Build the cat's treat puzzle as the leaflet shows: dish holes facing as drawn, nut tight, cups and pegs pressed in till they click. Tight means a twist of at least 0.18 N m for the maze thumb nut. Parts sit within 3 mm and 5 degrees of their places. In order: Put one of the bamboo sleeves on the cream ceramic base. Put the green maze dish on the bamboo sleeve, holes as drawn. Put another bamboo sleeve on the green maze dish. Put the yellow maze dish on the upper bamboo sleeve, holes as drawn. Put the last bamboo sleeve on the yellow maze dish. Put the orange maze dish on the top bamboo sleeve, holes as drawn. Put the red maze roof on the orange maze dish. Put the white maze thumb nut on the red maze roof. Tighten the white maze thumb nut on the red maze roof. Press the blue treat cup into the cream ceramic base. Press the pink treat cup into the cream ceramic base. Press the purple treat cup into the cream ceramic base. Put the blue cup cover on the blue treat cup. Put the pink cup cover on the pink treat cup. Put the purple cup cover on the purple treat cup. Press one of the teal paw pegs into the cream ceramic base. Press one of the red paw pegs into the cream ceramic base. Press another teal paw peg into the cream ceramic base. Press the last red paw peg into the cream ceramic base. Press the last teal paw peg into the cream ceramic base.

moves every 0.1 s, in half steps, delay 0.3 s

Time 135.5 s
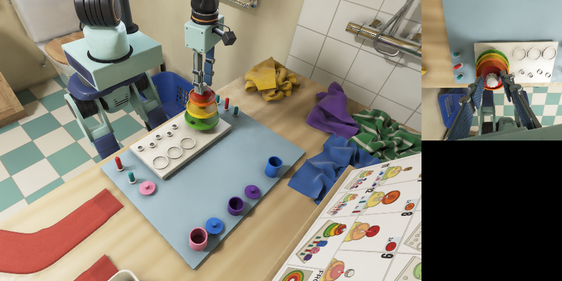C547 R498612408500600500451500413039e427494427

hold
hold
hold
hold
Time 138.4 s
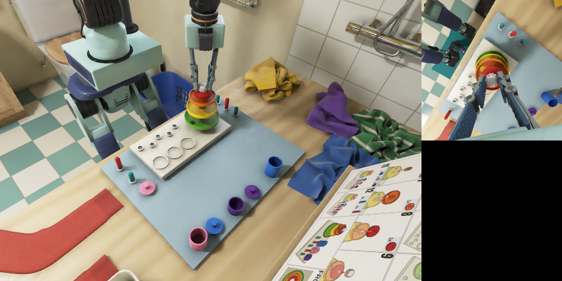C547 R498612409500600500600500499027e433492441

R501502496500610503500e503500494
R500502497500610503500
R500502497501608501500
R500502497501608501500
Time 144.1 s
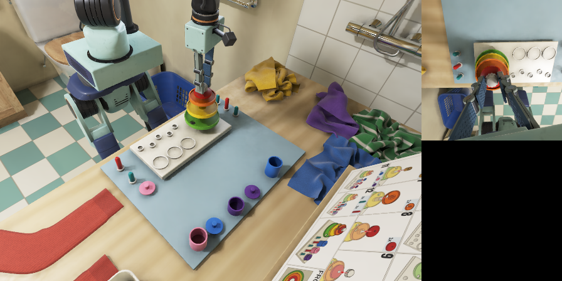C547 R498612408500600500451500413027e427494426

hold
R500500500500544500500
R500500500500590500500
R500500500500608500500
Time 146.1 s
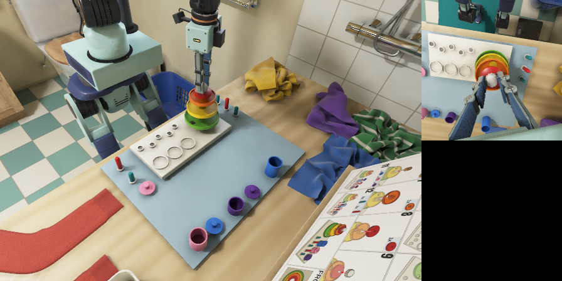C547 R497612408499600500553500585027e433492439

R504502496499606499500
R504502496499606501500
R504502496499610501500
R504502496499608501500
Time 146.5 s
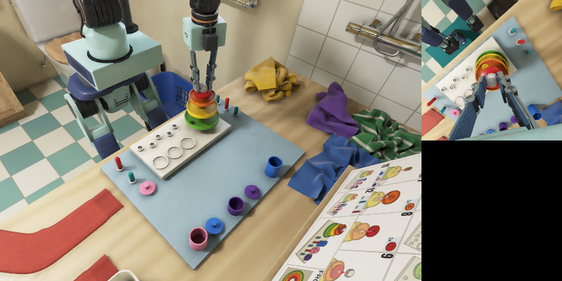C547 R497612409500600500595500530027e433492440

R503502494499606501500
R503502494499608501500
R503502494499610501500
R503502494500610503500
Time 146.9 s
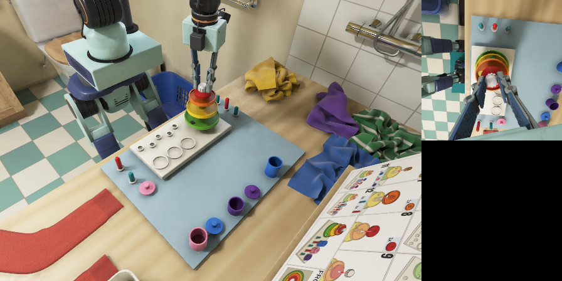C547 R498612408500600500588500452027e434492441

R501502496500608503500e503500494
R501502496500608503500
R501502496500600500500
R503502497500564500500
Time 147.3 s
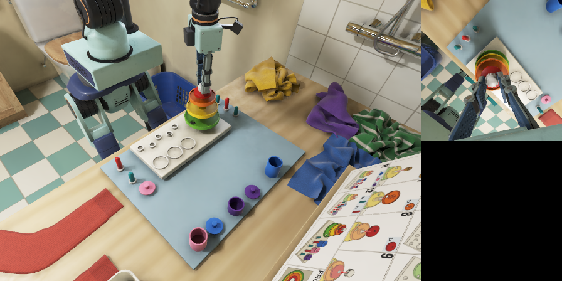C547 R498612408500600500524500403027e435492442

hold
hold
hold
R499502499500508500500e506500508
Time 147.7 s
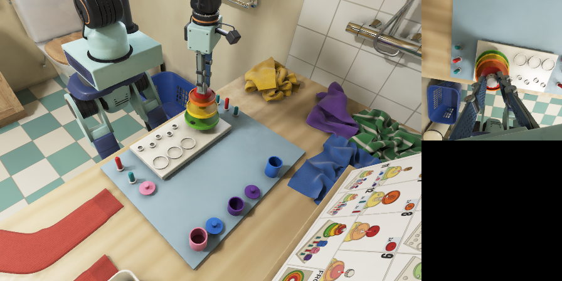C547 R498612408500600500467500406026e435492442

R499502499500514500500e513500518
R499502499500516500500e517500525
R499502499500516500500e519502527
R501502499499512501500
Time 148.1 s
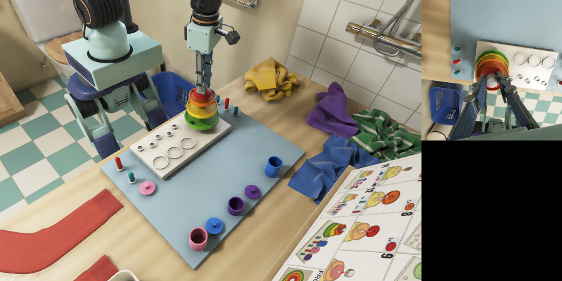C547 R498612408500600500464500407026e435492442

hold
R500502497500504500500
hold
R501502499500502500531
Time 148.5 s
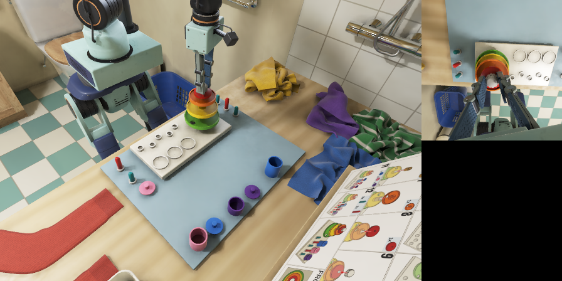C547 R498612408500600500456500410026e438492447

hold
R500500500
hold
hold
hold
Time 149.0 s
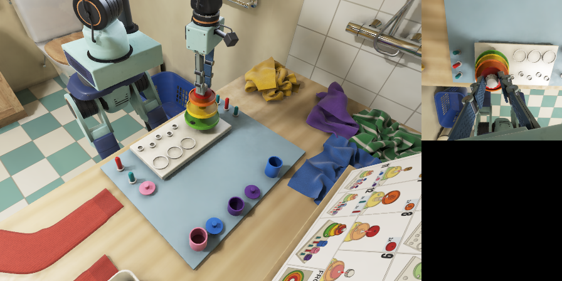C547 R498613408500600500455500411036e439492447

hold
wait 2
R501488499500498500500
R503468497500494500500
R520460483500486500500
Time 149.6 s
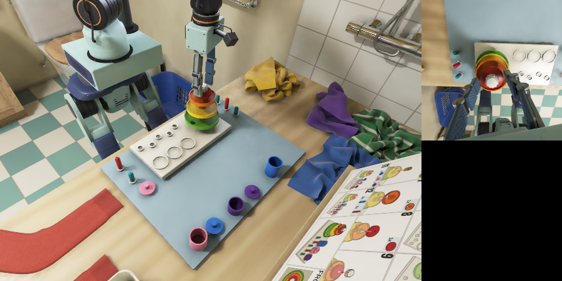C547 R498612408500600500455500411057e438492447

R545466460500474500500
R563484444500466500500e562518482
R571502438500464500500
R572518438500464500500
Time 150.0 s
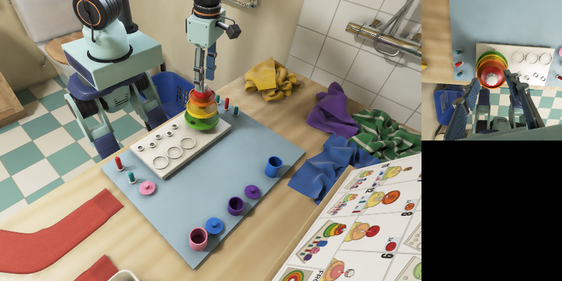C547 R500607406500600500460500408057e437491447

R570526437499464499500
R570530437500464497500
R569534438500464497500
R567538440499466499500
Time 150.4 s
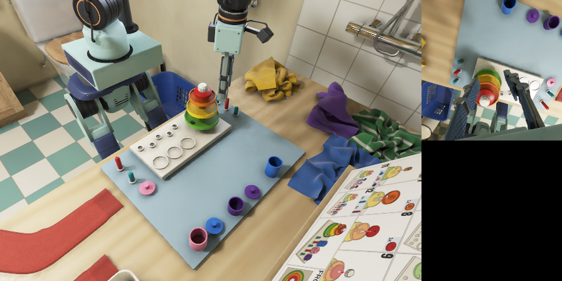C547 R516607392499600500488500401057e457499439

R566540441499464499500
R566542444499464496500
R564546443499466496500
R563550444499464496500
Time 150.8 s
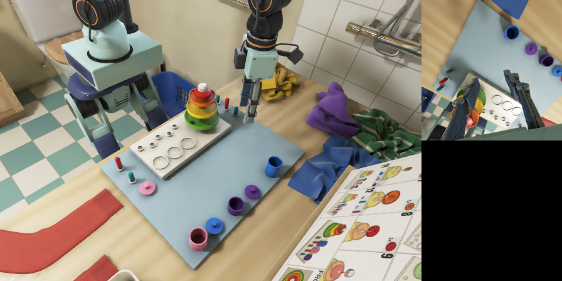C547 R529613380499600501512501401057e468508431

R559556448499464499500
R546552459499472499500
R532550473500480497500
R514532486499490496500
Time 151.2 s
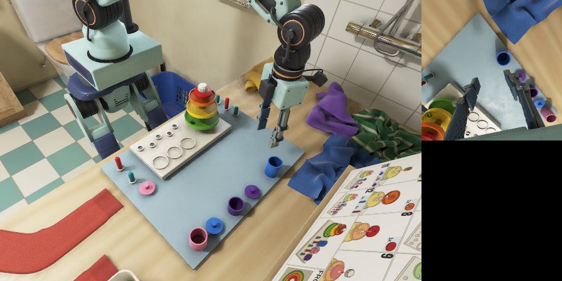C547 R543623368499600501539501408057e480523420

R504512496497496497500
hold
hold
R500514500
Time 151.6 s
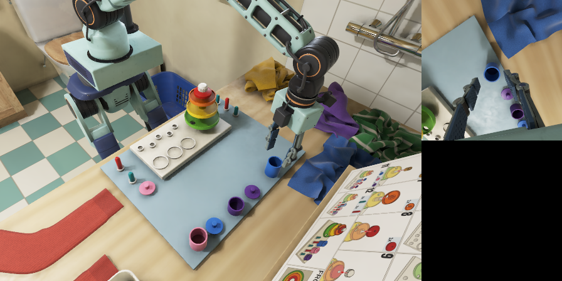C547 R550633362499600501553501415057e485536413

R500530500
R500544500
R500546500
R499540501
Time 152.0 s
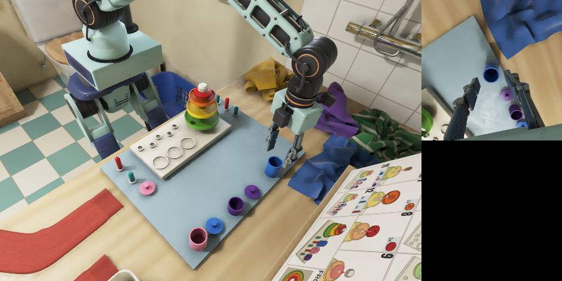C547 R551634362500600500553500415057e485536413

R500526500
R500512500
R500504500
hold
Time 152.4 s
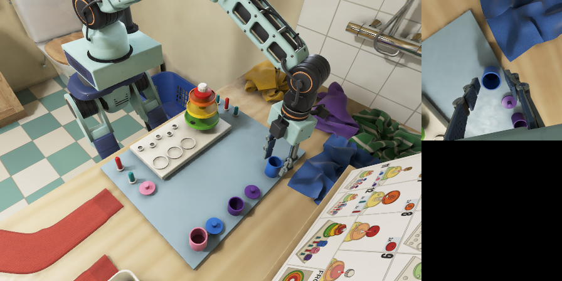C547 R550644362500600500553500415057e487540412

hold
R500500500500500500460
R500500500500500500460
R500500500500500500460
R500500500500500500460
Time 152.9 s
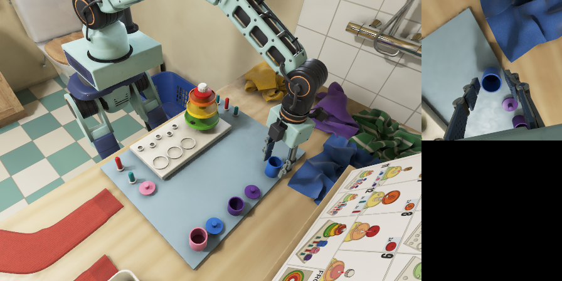C547 R551645362500600500553500415057e487540412

R500500500500500500460
hold
hold
hold
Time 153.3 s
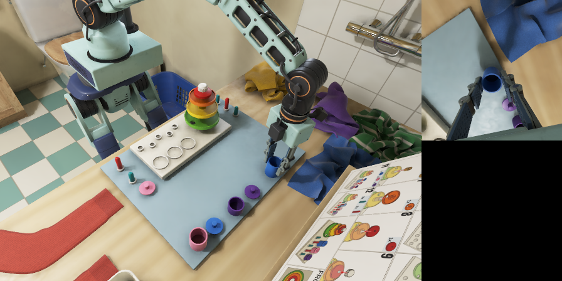C547 R551645362500600500553500415041e487540412

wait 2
R487484504
R470468510
R441462520
R414470528
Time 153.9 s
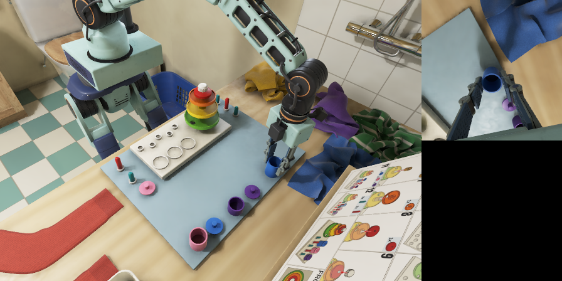C547 R550645362500600500553500415040e487538413

R400476534
R399478535
R397482536
R397484536
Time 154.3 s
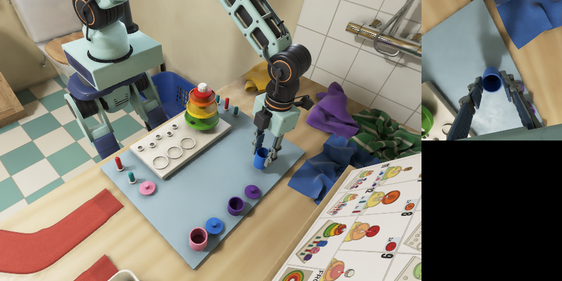C547 R538638366501600499553499415040e480526417

R397488536
R399490535
R399492535
R403496534
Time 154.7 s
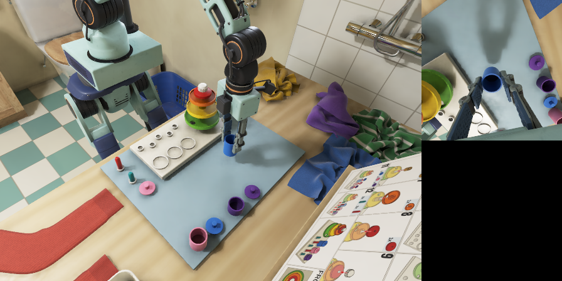C547 R516634374501600499554499416040e466510423

R424508526
R449516517
R476514507
R493504501
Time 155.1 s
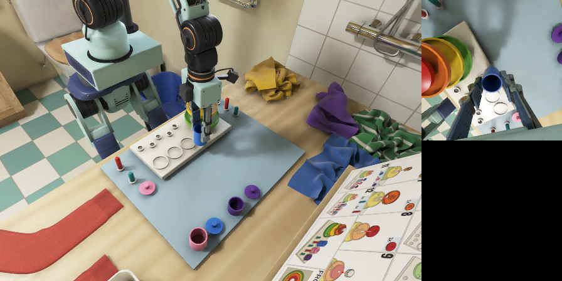C547 R494633382501600499554499416040e453500429

hold
hold
R500510500e501504490
R499520499e506508486
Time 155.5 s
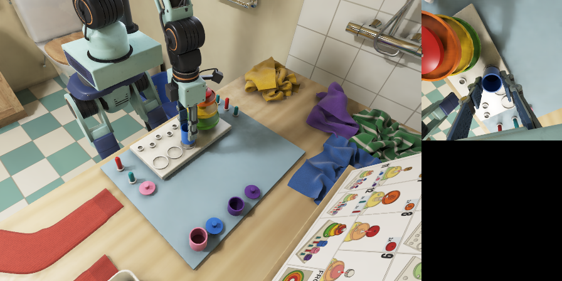C547 R487635384500600500554500416040e451499429

R500524500e510510487
R500522500
R500522500
R500522500
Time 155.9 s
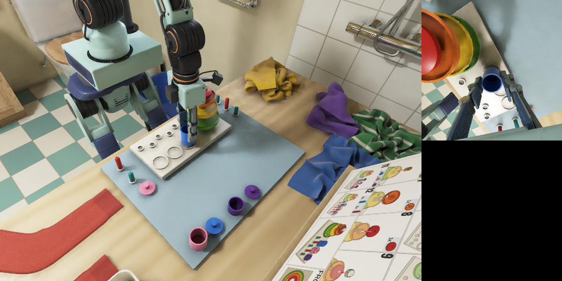C547 R487637384500600500554500416040e452500428

R500522500
hold
hold
R501508499
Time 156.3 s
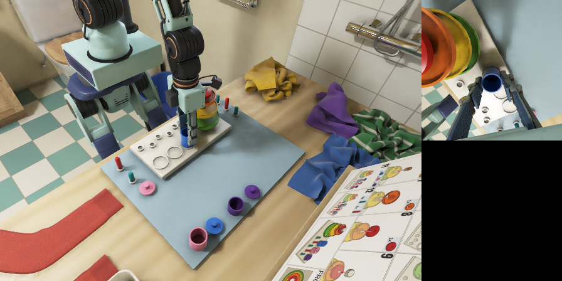C547 R487640384501600500554499416040e453501426

R501496499
R501494499
hold
hold
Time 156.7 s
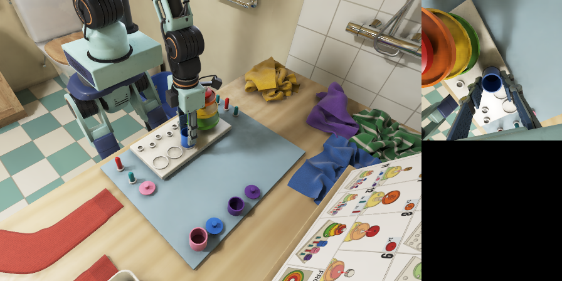C547 R487640384500600500554499416040e453501426

R501494499501500501517
hold
hold
hold
hold
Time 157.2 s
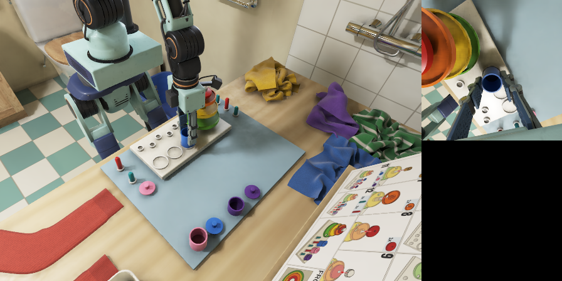C547 R487640384500600500554500416042e453501427

hold
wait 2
R499490501
R500472500
R501454487
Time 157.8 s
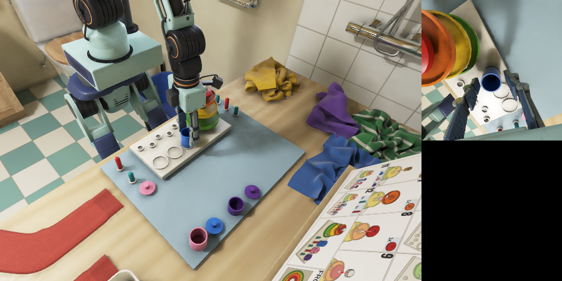C547 R487639384500600500554500416057e453501427

R505438463
R508444438
R512460416500500500500
R513480404
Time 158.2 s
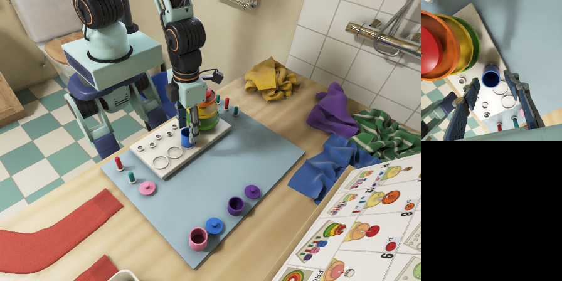C547 R487633383500600500554500416057e450499429

R513492401
R513500398
R515506397
R513512401
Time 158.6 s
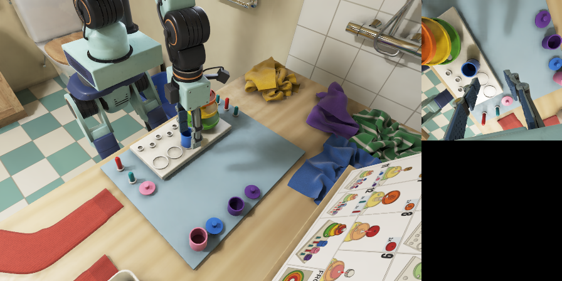C547 R490624366500600500553500415057e451501424

R515516399
R515520402
R515524402
R513526401
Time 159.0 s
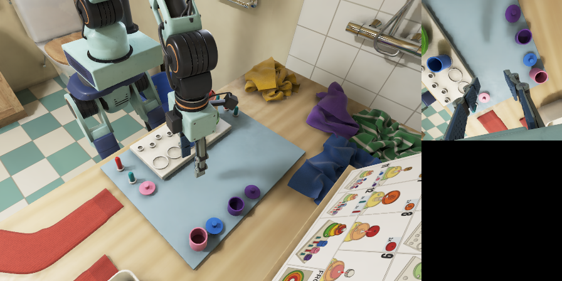C547 R492625344499600501553501415057e457511410

R512530405
R512532419
R509530442
R505520466
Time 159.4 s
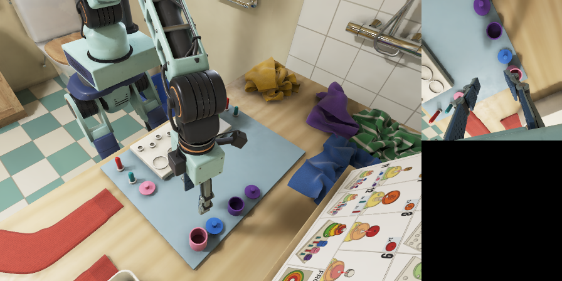C547 R495630323499600501553501415057e461527395

R503508486
hold
R500500500499500499500
hold
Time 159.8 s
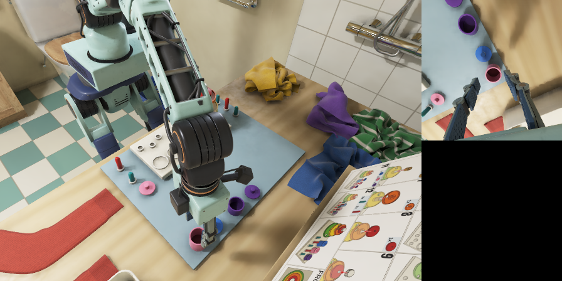C547 R497636309499600501553501415057e462542386

R500508500
R500522500
R500538500
R499548499
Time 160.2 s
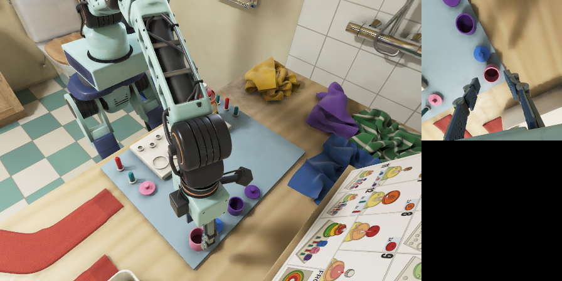C547 R497636309500600500553500415057e462542386

R500544500
R499530501
R500518500
hold
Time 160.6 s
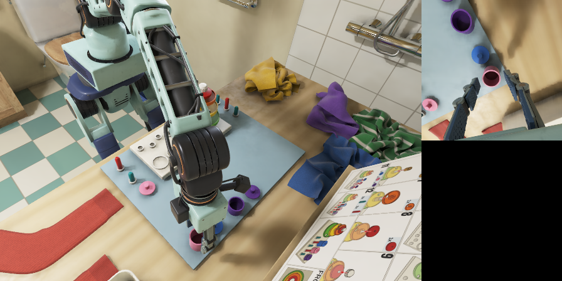C547 R497643309500600500553500415057e463545384

hold
hold
R500500500
R500500500500500500460
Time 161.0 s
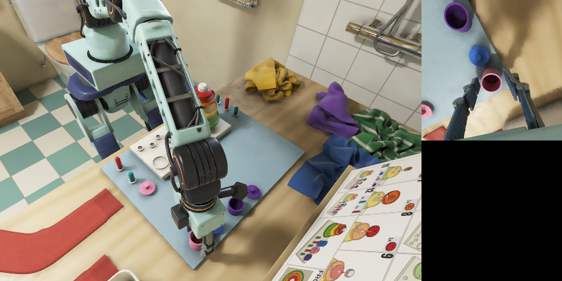C547 R497648309500600500553500415057e463547384

R500500500500500500460
R500500500500500500460
R500500500500500500460
R500500500500500500490
R500500500500500500490
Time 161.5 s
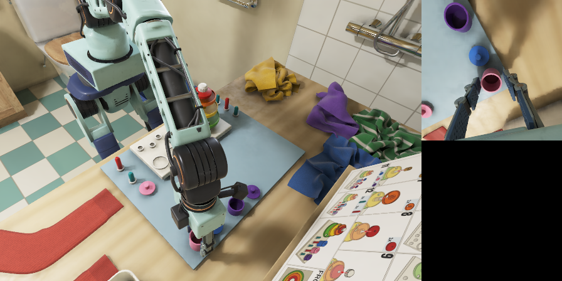C547 R497648309500600500553500415042e463547384

R500500500500500500490
hold
hold
hold
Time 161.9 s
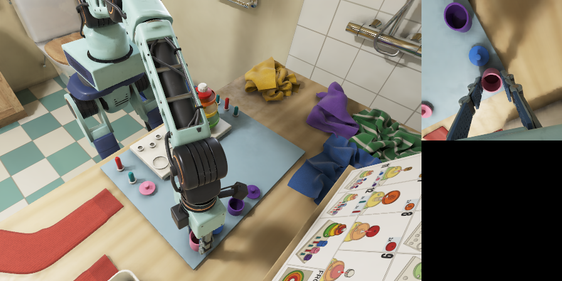C547 R497648309500600500553500415040e463547384

hold
R497482506
R496464516
R488454544
R480460572
R474468589
R473476591
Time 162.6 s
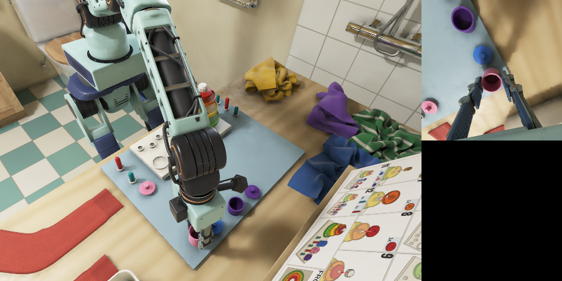C547 R496643311500600500553499415040e463543385

R471484592e478428554
R473488594e476436553
R471490595e477442555
R473492594
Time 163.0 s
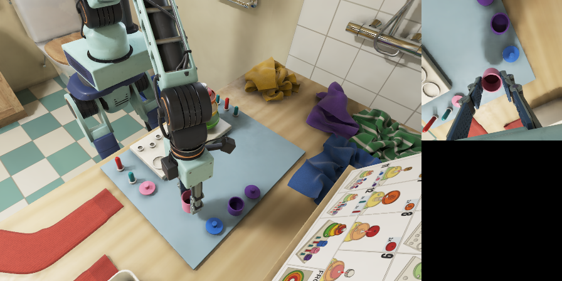C547 R491637330501600499553499415040e460523398

R473494596
R471498595
R473502594
R474506587
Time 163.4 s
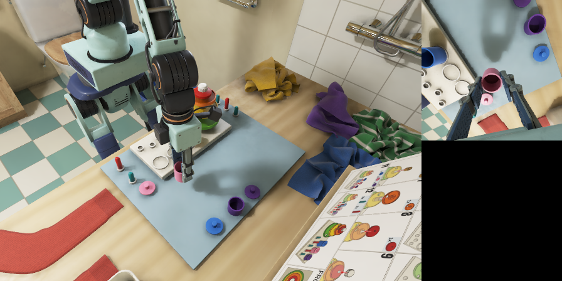C547 R485635351501600499553499416040e454510410

R479514567
R488520541
R493516518
R499504504
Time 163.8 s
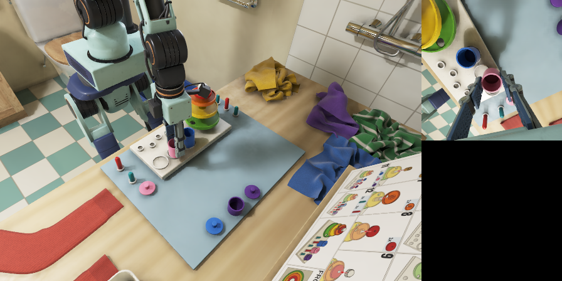C547 R479636370501600499553499415040e449502422

hold
hold
R500510500
R499520501
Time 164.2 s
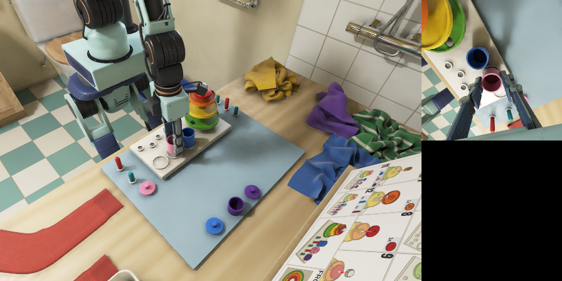C547 R478638374500600500553500415040e449501423

R499524501
R500522500
R500522500
R500522500
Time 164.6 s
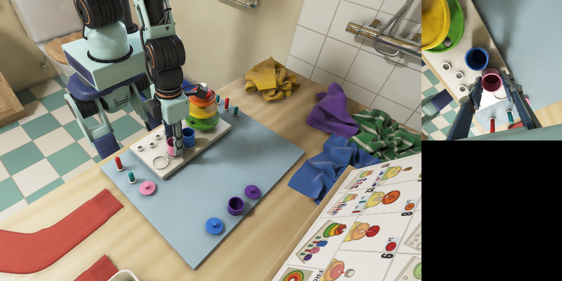C547 R478641374500600500554500416040e450502422

hold
R500522500
hold
hold
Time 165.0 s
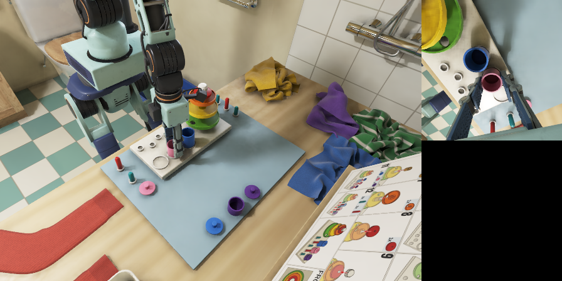C547 R478643374500600500554500416040e451503420

R500508500
R501496499
R500494500
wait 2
R501494499500500500517
